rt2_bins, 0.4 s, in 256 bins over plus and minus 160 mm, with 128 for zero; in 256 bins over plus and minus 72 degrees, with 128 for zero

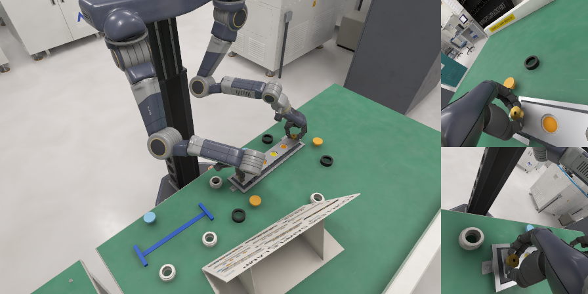R 423 -58 48, 0 0 -100, -81 59 0, 19, tips 15 30 124, 24 63 125, 6 64 125, -10 40 59, -21 40 53. L 422 259 47, -1 0 -100, -76 -65 1, 17, tips 16 -31 124, 24 -63 125, 6 -63 125, -9 -40 58, -21 -40 53. Base. Camera 891 -544 906, -53 45 -72, 67 75 -3

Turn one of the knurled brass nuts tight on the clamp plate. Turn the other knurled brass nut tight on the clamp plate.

0 128 128 128 128 128 52 244 129 131 126 128 125 127 128 127 127 127 129 126 128 129 126 128 128 129 129 127 52 247 128 128 128 128 128 128 128 128 128 127 127 127 128 127 127 128 128 128
